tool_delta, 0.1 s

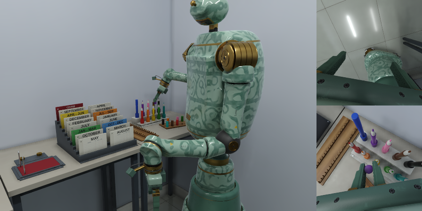R -26 350 1680, -49 87 3, 6 0 100, 17. L -23 547 793, 0 100 0, -18 0 98, 110. Base. Camera 1321, 0 23 97, 100 1 0

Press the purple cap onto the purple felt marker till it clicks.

R551514510500500500483 L500500500 B500500500
